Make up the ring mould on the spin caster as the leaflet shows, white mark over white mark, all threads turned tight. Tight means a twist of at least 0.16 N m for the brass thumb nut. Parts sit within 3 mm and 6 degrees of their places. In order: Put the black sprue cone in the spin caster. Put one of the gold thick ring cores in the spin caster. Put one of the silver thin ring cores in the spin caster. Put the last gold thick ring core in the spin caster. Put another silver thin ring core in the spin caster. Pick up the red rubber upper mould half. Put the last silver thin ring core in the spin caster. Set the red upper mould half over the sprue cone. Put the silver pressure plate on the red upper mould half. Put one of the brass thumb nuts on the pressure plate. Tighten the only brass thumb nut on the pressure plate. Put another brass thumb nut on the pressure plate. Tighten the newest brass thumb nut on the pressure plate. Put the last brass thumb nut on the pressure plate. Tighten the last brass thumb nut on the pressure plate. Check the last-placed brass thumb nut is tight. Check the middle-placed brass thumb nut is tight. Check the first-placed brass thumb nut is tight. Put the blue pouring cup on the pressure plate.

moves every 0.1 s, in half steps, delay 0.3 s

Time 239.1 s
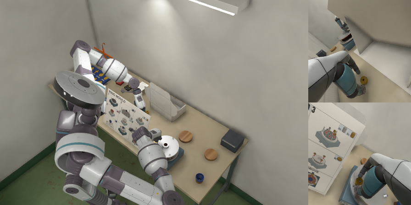C545 R490870523500600501572499570017t519532653i526584654m509555587e511818396 L463891609500600500451500587025t521474653i522411655m509446593e363772653

Rt499512499i500491499
R504504500t506514499i494489498
Rt509516498i493489497
Rt510509499i496494498
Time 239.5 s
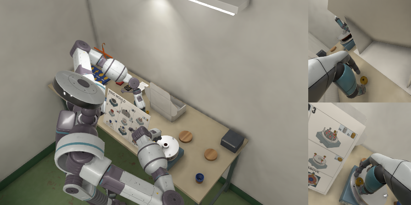C545 R490869523500600500572500569006t504538654i541573654m509555587e511818396 L462891609500600500451500587025t521474653i522411655m509446593e363772653

Rt510508499i496495498
Rt511508499i495495498
Rt513508498i494496497
Rt514508498i493496497
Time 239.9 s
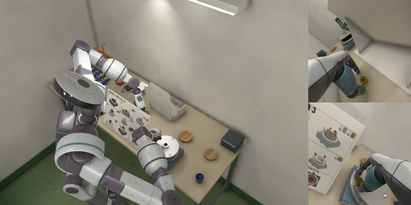C545 R490869524500600500572500570001t505542654i537571654m509555587e511818396 L463891609500600500451500587025t521474653i522411655m509446593e363772653

Rt516508497i493495497
Rt517509498i493494498
Rt513510497i494493498
Rt510511497i496493498
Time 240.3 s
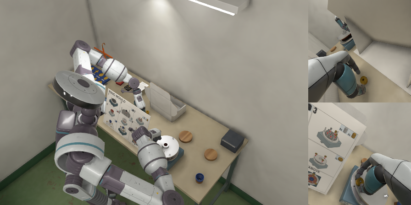C545 R489870524500600500571500570005t508540653i532574654m509555587e511818396 L462891610500600500451500587025t521474653i522411655m509446593e363772653

Rt505508498i498495498
Rt502500499i498503499
Rt499494500i498509500
Ri498508501
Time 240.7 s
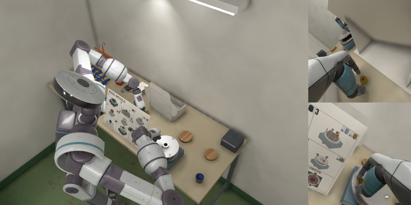C545 R489870525500600501571500570007t522538653i526576654m509555587e511818396 L462891610501600500451500587025t521474653i522411655m509446593e363772653

Rt498496500
hold
hold
Ri500501500
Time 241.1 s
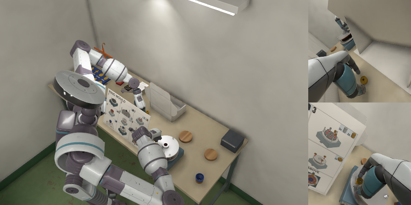C545 R491870523500600501572499570016t522533653i524583654m509555587e511818395 L463891609500600500451500587025t521474653i522411655m509446593e364772653

Ri499501500m500500502
Ri499502500m500500503
Ri499502501
Ri499503501m500500503 L500504500
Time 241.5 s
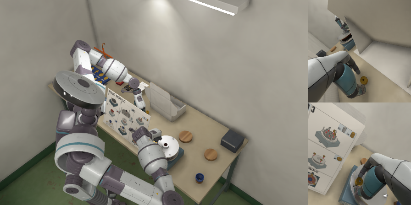C545 R491870523500600501572499569017t521532653i524583654m509555587e511818395 L463891609500600500451500587025t521474653i522411655m509446593e364772653

L498512495
Rm500500502 L498520492
Ri499504501m500499502 L498524496
L500522500
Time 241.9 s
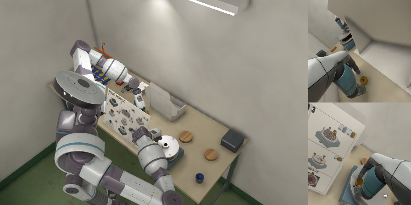C545 R490870524500600501572499570017t521532653i523583654m509555591e511818396 L463892609500600500451500587025t521474653i522411655m509446593e364772654

L500518500
Ri499505500 L500514500
Ri499504500 L500508500
hold
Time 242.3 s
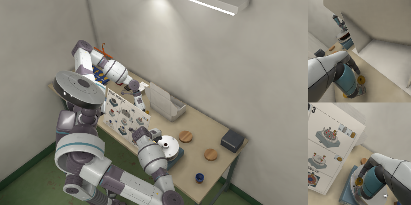C545 R490870524500600501572499570017t521532653i523583655m509554593e511818396 L462896608500600500451500587025t521474653i522411655m509446593e367772655

Ri499503501
Lt500496500i500503500
Lt500493500i500505500
Ri499502500
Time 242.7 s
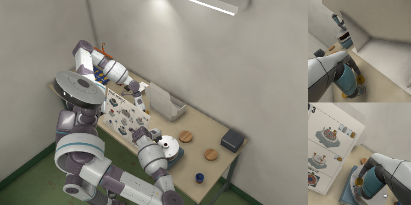C545 R490870524500600501572499570018t521532653i522585655m509554593e511818396 L462897608501600499451501587025t521474653i522411655m509446593e368772655

Lt500495500i501506500
Lt500496500i501507500
Ri499501500 Lt500496500i501507500
Lt500496500i501508500
Lt500496500i501508499
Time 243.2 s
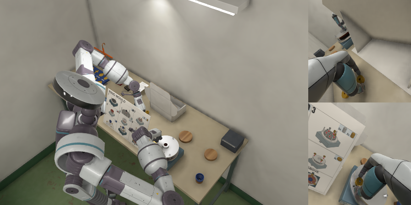C545 R490870524500600501572499570018t521531653i522586655m509554593e511818396 L462897608501600499451501587015t521466653i522415655m509446593e368772655

Lt500499500i501506499
Lt501494498i502510497m500500498
Ri499500500 Lt501488497i502515496m500501496
Lt501484495i502517495
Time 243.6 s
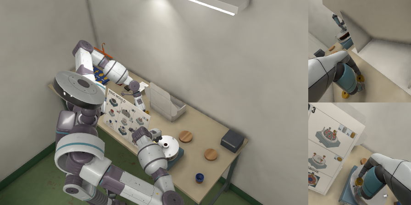C545 R490870524500600501572499570018t521531653i522586655m509554593e511818396 L462897608501600499451501587012t521464654i523418656m509446593e368772655

Lm500500496
Lm500500496
Li503517495m500500496
Lm500500496
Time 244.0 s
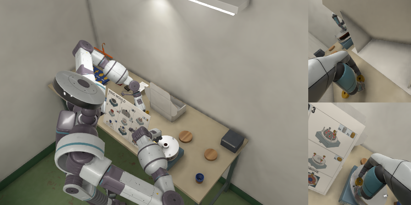C545 R490870524500600501572499570018t521531653i522585655m509554593e511818396 L462897608501600499451501587009t522463653i523420655m509446589e368772655

hold
Ri500499500 Lm500500496
hold
Lm500499497
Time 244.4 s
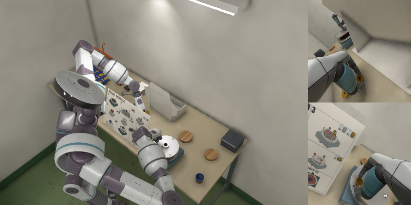C545 R490870524500600501572499570018t521531653i522585655m509554593e511818396 L462897608501600499451501587009t522462653i523420655m509446584e368772655

hold
Rt500497500i499503500 L499498502
L499480502m500499498
R500496500i499504500 L505454496
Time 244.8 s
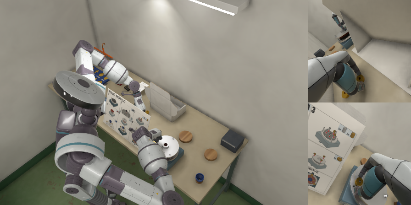C545 R490870524500600501572499570018t521531653i523585655m509554593e511818396 L463897608501600499451501587010t522462653i523420655m509445580e368772655

R501478498 L512430484
R513462489e510468490 L523420467e481494494
R538460466i500499500e503452458 L537424450502502501500e503500502
R560466447500502500500i500499500e489450430 L548434435e531504511
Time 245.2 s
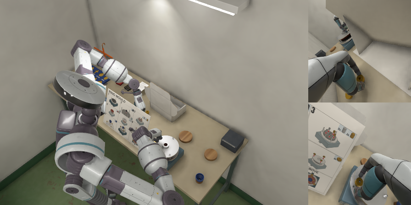C545 R491867523500600501572499570023t521529653i522589655m509554593e511817396 L464886606501600500451500587010t522463653i524420655m509444578e363770653

R574474434499504502500e478452414 L556446426499502502500e553506516
R580478432e471454413 L560456419500504500500e570510519
R580480432500502500500e466456414 L559466416500506500500
R579484430500504500500e463458419 L559470416500508500500
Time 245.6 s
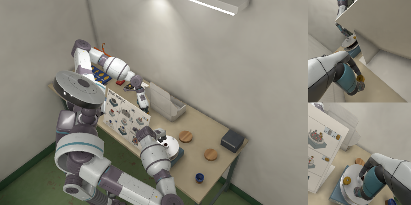C545 R502860514500600500573500568022t521529653i522588655m509554593e510807383 L473874594500600501452500588010t522463653i524420655m509444578e368771655

R581484431e463460426 L561474417498508499500
R581484431500502500500e462462433 L561480413498510499500
R579484430500504500500e463464440 L563482414500510500500
R579484430500504500500 L563484414500510500500
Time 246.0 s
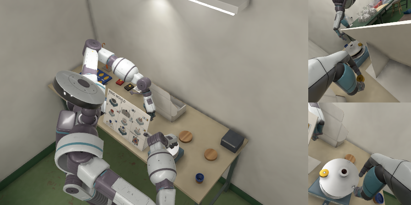C545 R519856499500600500574500567022t521529653i522588655m509554593e502798365 L485867576500600501457499590010t522463653i524420655m509444578e388774658

R579490430 L559488412498510499500
R580490432500504500500 L557490408498510499500
R576496435 L555490407499510497500e622504475
R567504442 L549490406501508498500t502485496i502516496
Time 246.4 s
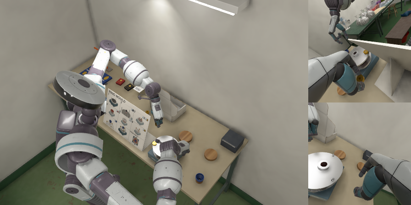C545 R536853483500600500575500566022t521529653i522588655m509554593e494791353 L499863556499600501464499593010t522463653i524420655m509444578e415777657

R555512451498502499500 L542488402500504500500
R540520463 L536488401
R523524479e492500493 L528490398e600504453
R510520490 L520492399e597502451
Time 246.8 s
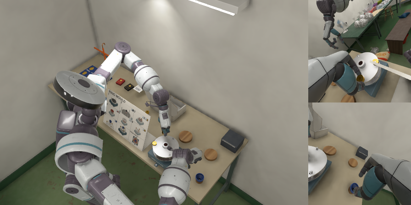C545 R550853471499600499577501564022t521529653i522588655m509554593e489789347 L509861536499600501469499595010t522463653i523420655m509444578e441778651

R504510498501502498500 L517494401498496499500e589504449
L513504413
L511510428499496497500
L505522450
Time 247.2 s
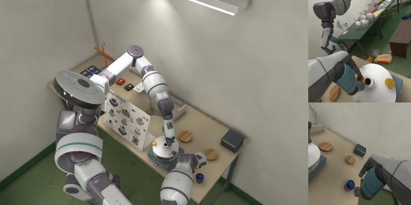C545 R554858468500600499577501564022t521529653i522588655m509554593e488789347 L514860514499600501468499595010t522463653i523420655m509444578e463779640

L501526478
L500524496
L499514502
hold
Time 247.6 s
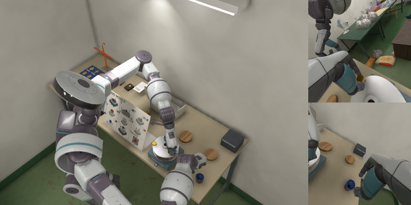C545 R554858468500600499577500563022t521529653i522588655m509554593e488789347 L516863502499600501467499594010t522463653i523420655m509444578e473783632

hold
R501502498
hold
R500500500
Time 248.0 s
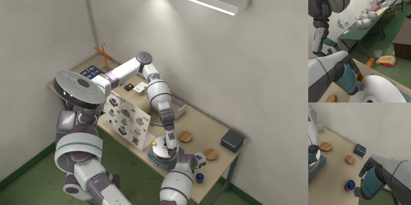C545 R554857468500600499577500563022t521529653i522588655m509554593e488789347 L516864502500600501467499594010t522463653i523420655m509444578e473784632

L499502502
L499498502
L497498501
L497498498
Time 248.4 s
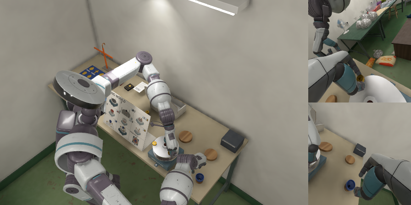C545 R554858468500600499577500563022t521529653i522588655m509554593e488789347 L516864502500600500467499594010t522463653i523420655m509444578e473784632

L497498498
hold
hold
hold
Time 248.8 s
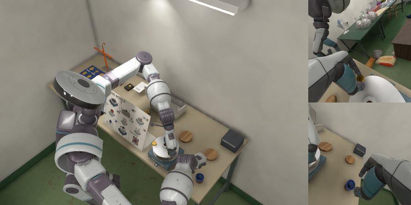C545 R554858468500600499577500563022t521529653i522588655m509554593e488789347 L515864502500600501467499594010t522463653i523420655m509444578e473784632

hold
L501500498498500499500
L501502498
hold
L500502500
L500502500
L500504500
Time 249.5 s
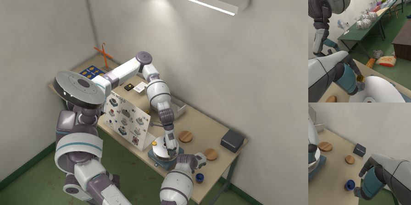C545 R554858468500600499577500563022t521529653i522588655m509554593e488789347 L515864502500600500467500594010t522463653i523420655m509444578e472784632

L500504500
L500504500
L500504500
L500504500
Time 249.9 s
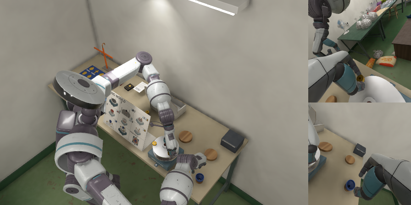C545 R554858468500600499577500563022t521529653i522588655m509554593e488789347 L515865502500600500467500594010t522463653i523420655m509444578e472785632

L500504500
L500506500
L498506499
L498504499e503496499
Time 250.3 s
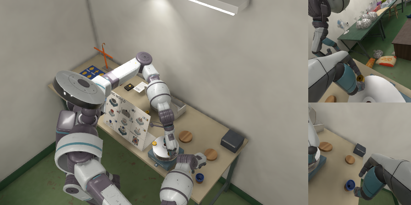C545 R554858468500600499577500563022t521529653i522588655m509554593e488789347 L515866502500600500467500594010t522463653i523420655m509444578e472785632

L500504500
L500504500
Lt500485496
L500500500
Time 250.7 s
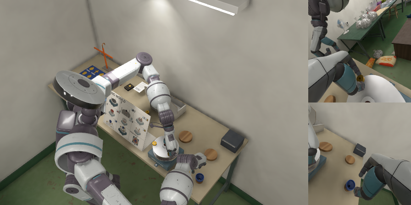C545 R554858468500600499577500563022t521529653i522588655m509554593e488789347 L515867502500600500467500594011t522463653i523420655m509444578e473785632

hold
hold
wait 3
Lt501493498i501507498m500500501
Lt500503500i500497500m500500502
